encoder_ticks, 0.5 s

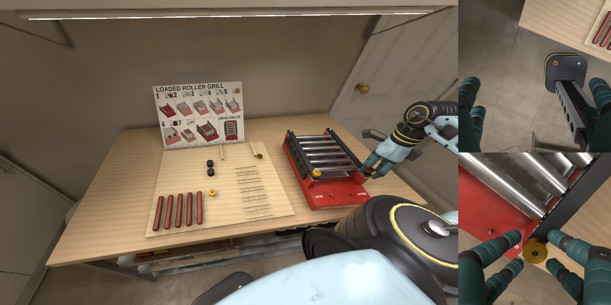R joints 89 129 -88 101 -89 91 -132, 178 -637 132, 0 0 -100, 25 -97 0, 27, tips 19 -21 131, 19 22 131, -19 21 131, -19 -21 131. L joints 6 126 23 105 134 -104 116, 350 337 388, 0 0 -100, 0 -100 0, 112, tips 19 66 131, 19 -66 131, -19 -66 131, -19 66 131. Torso joints 717. Base. Head -28 46. Camera 123 -41 558, 61 -33 -72, -48 -88 0
3064,3513,1042,3194,1033,3080,541,27,19,-21,131,19,22,131,-19,21,131,-19,-21,131,2114,3484,2307,3245,3571,869,3373,112,19,66,131,19,-66,131,-19,-66,131,-19,66,131,717,0,0,2048,1725,2569

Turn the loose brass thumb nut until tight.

3075,3564,1039,3187,1029,3087,484,25,19,-21,131,19,19,130,-19,21,131,-19,-21,131,2115,3483,2306,3246,3571,868,3373,112,19,66,131,19,-66,131,-19,-66,131,-19,66,131,717,0,0,2048,1726,2569
